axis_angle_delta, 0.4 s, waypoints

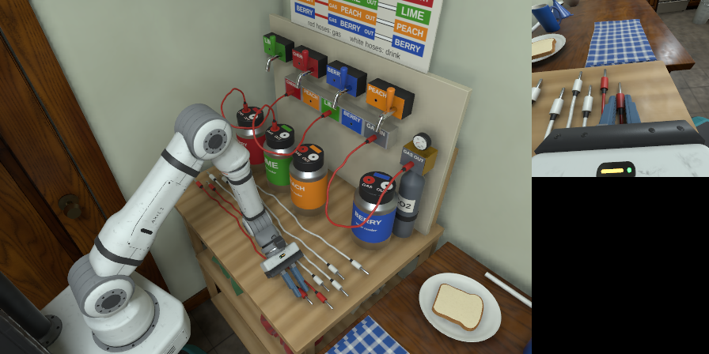R 393 -299 16, -26 -77 -58, -95 32 0, 15. Base. Camera -83 -614 966, 57 47 -67, 56 -82 -9

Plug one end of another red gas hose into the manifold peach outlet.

position: 0.0 0.0 1.7; rotation: 0.77 0.13 0.63 0.1; gripper: 0.0
base: 0.0 0.0 0.0
